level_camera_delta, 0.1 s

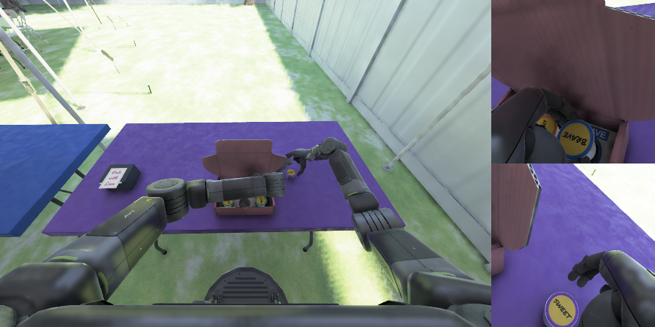R 228 619 506, -17 98 -12, -56 0 83, 67, tips 15 6 124, 24 88 126, 6 88 125, -10 40 66, -21 39 60. L 63 611 412, 21 95 22, 72 0 -69, 38, tips 15 -20 124, 24 -73 125, 6 -73 125, -11 -43 56, -22 -42 51. Base. Head 0 49. Camera 1452, 0 75 66, 100 0 0

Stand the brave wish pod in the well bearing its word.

R500522499500500500501t500500500i500500500m500500500r500500500l500500500 L500517500500500500485t501492499i500505499m501503499r500500500l501501501 B500500500
